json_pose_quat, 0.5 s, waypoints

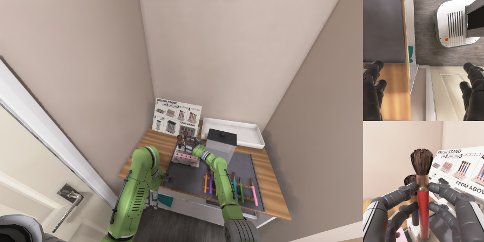R 675 8 990, 68 73 0, 73 -68 0, 13, tips 19 -15 146, 18 14 146, -18 15 146, -18 -15 146. L 365 131 987, 3 -5 -100, -98 20 -4, 126, tips 18 74 147, 18 -74 147, -18 -74 147, -18 74 147. Base. Camera 118 5 1603, 78 5 -62, 6 -100 0
{"right": {"position": [0.675, 0.008, 0.990], "rotation": [0.283, -0.648, -0.281, -0.648], "gripper": 0.013, "thumb": [0.019, -0.015, 0.146], "index": [0.018, 0.014, 0.146], "middle": [-0.018, 0.015, 0.146], "ring": [-0.018, -0.015, 0.146]}, "left": {"position": [0.365, 0.131, 0.987], "rotation": [0.004, 0.631, -0.775, 0.029], "gripper": 0.126, "thumb": [0.018, 0.074, 0.147], "index": [0.018, -0.074, 0.147], "middle": [-0.018, -0.074, 0.147], "ring": [-0.018, 0.074, 0.147]}, "base": [0.000, 0.000, 0.000]}

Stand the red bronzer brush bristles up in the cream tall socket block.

{"right": {"position": [0.675, 0.008, 0.958], "gripper": 0.000, "thumb": [0.019, -0.001, 0.140], "index": [0.018, -0.005, 0.138], "middle": [-0.018, -0.003, 0.139], "ring": [-0.018, 0.005, 0.137]}, "left": {"rotation": [0.005, 0.631, -0.775, 0.029]}}
